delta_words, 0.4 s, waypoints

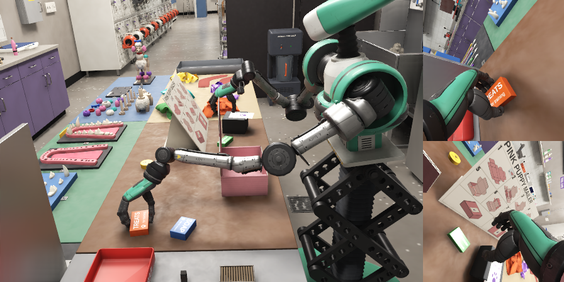R 26 514 1510, 1 94 34, -98 -6 19, 66, tips 15 6 124, 21 87 125, 4 88 125, -12 87 122, -27 90 109. L -258 657 926, 4 96 -29, 100 -1 9, 49, tips 16 -13 125, 21 -77 126, 4 -77 126, -12 -77 122, -27 -72 109. Base. Camera 1476, -2 40 92, 100 5 0

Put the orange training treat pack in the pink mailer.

R right 0t500500500i500500500m500500500r500500500l500500500 L right 19 up 76 near 8 tipnear 3 cw 5 tipleft 1 close 15t500484498i500510499m500506499r500501500l500500500 B500500500
